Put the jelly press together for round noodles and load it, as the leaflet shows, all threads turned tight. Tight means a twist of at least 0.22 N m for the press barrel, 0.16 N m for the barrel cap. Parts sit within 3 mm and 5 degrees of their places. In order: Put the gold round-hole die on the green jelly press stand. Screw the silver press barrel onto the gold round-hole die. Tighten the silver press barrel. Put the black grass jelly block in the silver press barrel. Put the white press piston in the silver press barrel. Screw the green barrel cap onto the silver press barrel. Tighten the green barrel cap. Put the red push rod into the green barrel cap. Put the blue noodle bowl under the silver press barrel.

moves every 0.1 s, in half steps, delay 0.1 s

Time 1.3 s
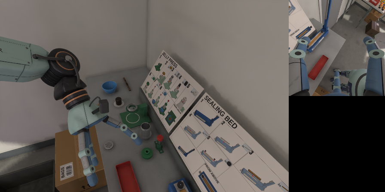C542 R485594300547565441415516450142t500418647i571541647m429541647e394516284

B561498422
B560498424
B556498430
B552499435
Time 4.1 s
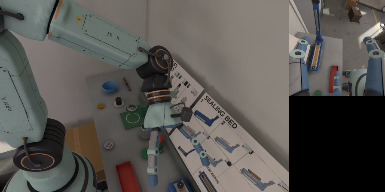C542 R519594295516565426402516493142t500418647i571541647m429541647e433516323

R523528550511496495500t500511500i490495500m510495500
R527538567515494494500t500508499i491495499m509495499
R532548587517494494500t500506500i491495500m509495500
R531554599519494493500t500505500i491494500m509494500
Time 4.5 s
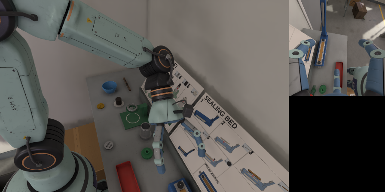C542 R524600306520570431402520492121t500431647i559534647m441534647e438516325

R525558607519496495500t500506500i490494500m510494500
R519558607522496497500t500507500i490494500m510494500
R511556609522496497500t500508500i490494500m510494500
R502554607520496497500t500508500i490494498m510494498
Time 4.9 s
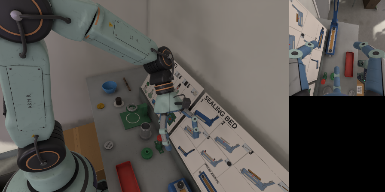C542 R530613329525578442403525492097t500439647i547527647m453527647e449519330

R496554608522498497500t500508500i490494494m510494494
R488552608522498497500t500508500i490495492m510495492
R481548606520498499500t500509500i495497494m505497494
R474550608521500501500t500511495i497499496m503499496
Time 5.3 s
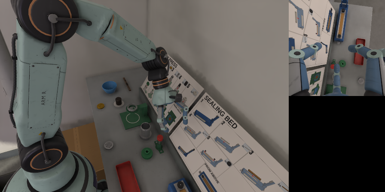C542 R530624353528584454404528494071t500449647i534520642m466520642e455522338

R467548607521500501500t500512491
R459546607521500501500t500507500i492495497m508495497
R452544603521502503500t500500501i501500500m499500500
R447544600519502503500t500502498i500499500m500499500
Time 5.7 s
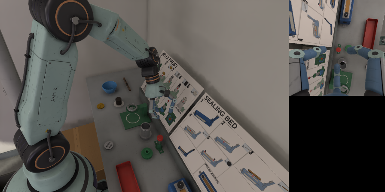C542 R523635377528590466404529498056t500462641i530518637m470518637e459525347

R442542597519502503500t500508495i494497498m506497498
R438542596520504505500t500501497i502501501m498501501
R433540593518504506500t500499498i503502501m497502501
R428540590516504506500
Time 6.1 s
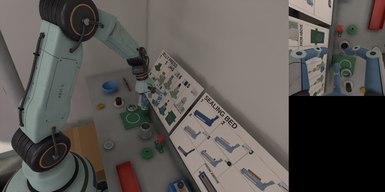C542 R510645399525594478404526504047t500467639i527515636m473515637e459529356

R423542586517504508500
R421542580515504509500
R418542576515504509500
R415542571513506509500
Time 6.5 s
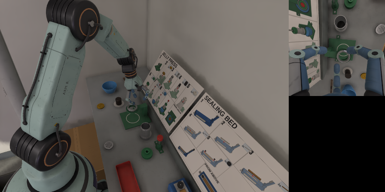C542 R493654418520597488403521509056t500464638i531518638m469518638e456534367

R412546568513506509500
R411548564511506510500
R408550558509506510500
R407550555509506510500
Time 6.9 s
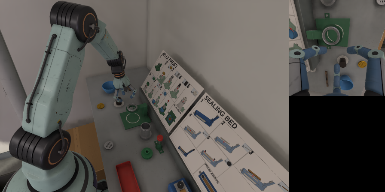C542 R474664434514599495402514515056t500464638i531518638m469518638e452540377

R403552549509506510500
R400554546507508511500
R404556537504508509500
R405558532504506509500
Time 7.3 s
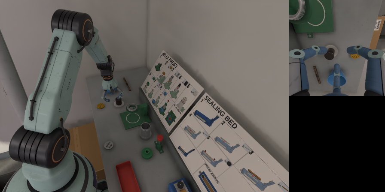C542 R453675445507600499402507521057t500464638i531518638m468518638e445548387

R418556525502506508500
R434550517501506506500
R457540509501504506500
R476526504
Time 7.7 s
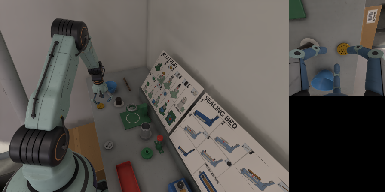C542 R435687451502600500403502526057t500464638i531518638m468518638e437557396

R490514501499500502500
R498510500
R500508502
R500506500
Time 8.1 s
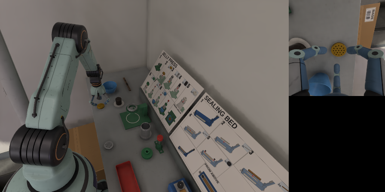C542 R431692451500600500403500526057t500464638i531518638m468518638e436560398

R500504498
hold
hold
hold
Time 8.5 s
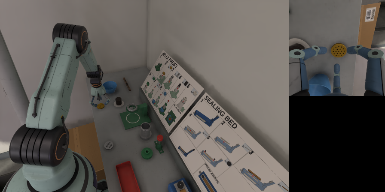C542 R431693451500600500403500526057t500464638i531518638m468518638e436561399

hold
R496512501500498500500
R494522501500496500500
R492530502502496500500
R494532501
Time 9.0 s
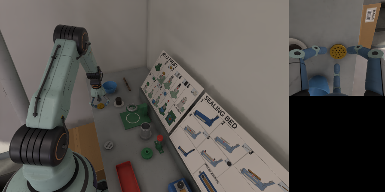C542 R430696452500600500403500524057t500464638i531518638m468518638e436563400

R496524499500498500500
R500514500
R500506500
hold
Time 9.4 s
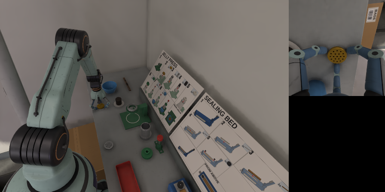C542 R430700452500600500403500523056t500464638i531518638m469518638e435566402

hold
R500502498t500502499i496498495m504498495
R500504498t500505495
Ri496498496m504498496
Ri496498498m504498498
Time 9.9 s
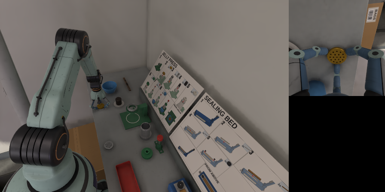C542 R430701451500600500403500523049t500468635i528516634m472516634e435567402

hold
Rt500499503
Rt500500503i496498498m504498498
Rt500501502i494497497m506497497
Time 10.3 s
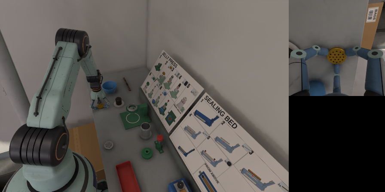C542 R430701452500600500403500523046t500468635i526515633m474515633e435567402

R500498500t500504497m505497498
R500498498t500504496i496497499
R500494500t500505496
R500490500i495497498m505497498
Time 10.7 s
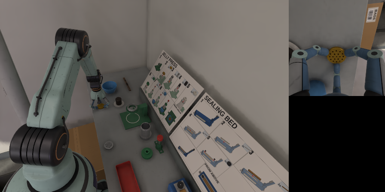C542 R430700451500600500403500523044t500469634i525515632m475515632e435566402

R504478499500502500500i494496497m506496497
R509464496t500505498i493496497m507495497
R530448486t500506497i492495496
R553438474500498500500m508495496
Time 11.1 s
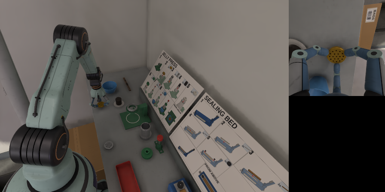C542 R431694451500600500403500524043t500469634i525514633m475514633e436563400

R572432465500494500500
R585432460500488500500
R592434456498482500500
R592436456498480499500
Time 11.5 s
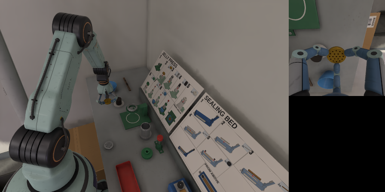C542 R448680443500600501402500517043t500469634i525514633m475514633e444550390

R593436458498480499500
R593436458498480500500
R593436458498484500500
R591438459500488498500
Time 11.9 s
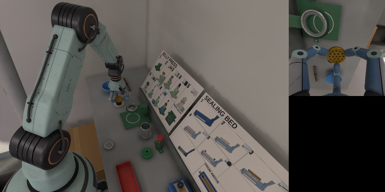C542 R468666433500600500400500502043t500469634i525514633m475514633e453540377

R581448461
R568460468
R550474479498502500500
R531488486498506500500
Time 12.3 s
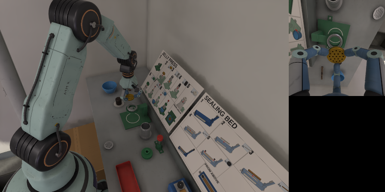C542 R485655425500600501400500499043t500469634i525514633m475514633e458534366

R515498494
R506506499
hold
R500504500
